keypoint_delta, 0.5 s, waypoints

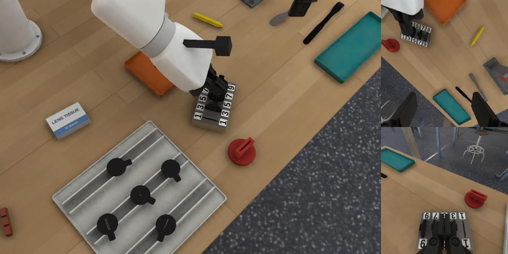R 94 584 379, 74 64 -19, -25 0 -97, 1. L 226 449 506, -3 100 -3, -8 3 100, 89. Camera 668, 7 90 43, 100 -7 0

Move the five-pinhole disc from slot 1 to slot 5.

R500512500499500495501500504
